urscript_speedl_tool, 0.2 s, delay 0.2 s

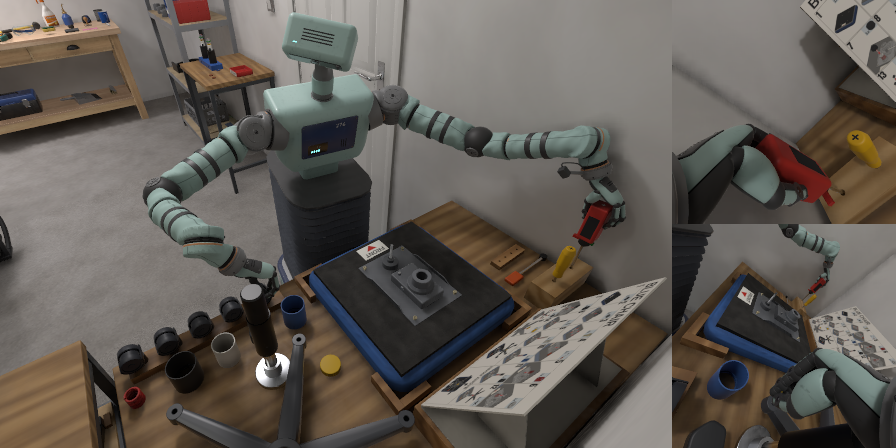R -186 649 545, 0 100 0, 100 0 6, 0, tips 10 36 103, 18 41 105, 3 42 105. L 649 594 708, 1 100 0, -61 0 79, 36, tips 13 -15 105, 17 -63 105, 3 -64 105. Base. Camera 839, -2 64 77, 100 3 0

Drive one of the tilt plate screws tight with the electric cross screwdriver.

speedl(in_tool([0.000, 0.000, 0.000, 0.00, 0.00, 0.00]), a=5) # right
rq_move(254) # right
set_thumb([0.000, 0.000, 0.000]) # right
set_index([0.000, 0.000, 0.000]) # right
set_middle([0.000, 0.000, 0.000]) # right
speedl(in_tool([0.134, 0.161, -0.037, -0.07, 0.00, 0.16]), a=5) # left
rq_move(190) # left
set_thumb([0.000, 0.000, 0.000]) # left
set_index([0.000, 0.000, 0.000]) # left
set_middle([0.002, -0.005, 0.001]) # left
set_base([0.000, 0.000, 0.00])
